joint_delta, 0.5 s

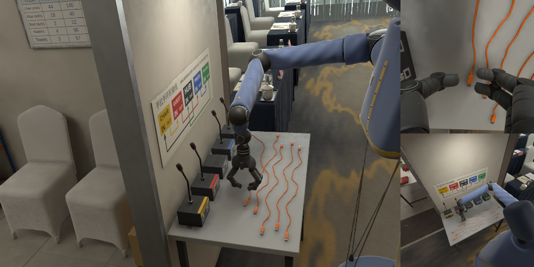R joints 83 17 -104 98 -71 -9 -2, 688 69 64, 0 8 -100, -99 12 1, 28, tips 0 -26 158, 15 25 160, -15 25 160. Torso joints 828. Base. Camera 530 1491 1085, 21 -87 -45, -98 -18 -10

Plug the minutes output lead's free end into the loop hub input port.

R502474497484507505477499t500500500i500500500m500500500 B500500500
